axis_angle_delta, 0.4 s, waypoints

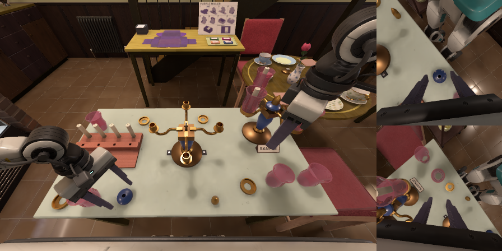R 370 -253 227, 0 0 -100, -71 71 0, 45. L 266 231 63, -12 -23 -97, -87 49 -1, 72. Base. Head 0 50. Camera 147 0 552, 64 0 -77, 0 -100 0

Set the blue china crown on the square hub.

right position: 0.0 0.0 0.0; rotation: -0.59 0.80 0.02 0.1
left position: 0.1 0.0 -4.7; rotation: 0.00 0.71 -0.71 0.7
base: 0.0 0.0 0.0
